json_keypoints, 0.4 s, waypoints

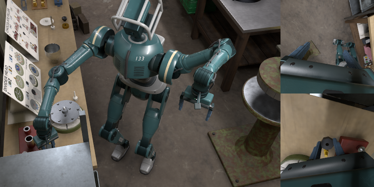R 629 -189 53, 0 0 -100, 91 -41 1, 38. L 354 434 414, 0 0 -100, 0 -100 0, 110. Base. Camera 1233 568 1426, -62 -28 -73, -45 89 4
{"right": {"points": [628.3, -188.2, 172.7, 602.4, -176.8, 52.6, 655.3, -200.6, 52.9]}, "left": {"points": [353.8, 434.3, 534.2, 353.8, 369.3, 414.2, 353.8, 499.3, 414.1]}, "base": [0.0, 0.0, 0.000]}

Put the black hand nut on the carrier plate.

{"right": {"points": [599.1, -197.0, 262.0, 575.3, -193.4, 141.9, 623.1, -202.3, 142.0]}, "left": {"points": [353.6, 434.5, 534.0, 353.7, 369.5, 414.0, 353.7, 499.5, 414.0]}, "base": [0.2, 0.2, 0.000]}
